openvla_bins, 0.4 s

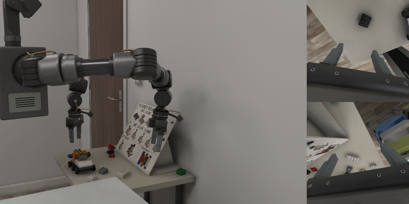R 10 186 1416, -15 98 13, 16 16 -97, 109. L -412 193 1737, -1 99 16, -23 15 -96, 71. Base. Camera 571, 1 -99 -16

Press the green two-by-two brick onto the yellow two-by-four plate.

147 127 123 128 185 143 252 128 128 128 128 128 128 164 128 128 128
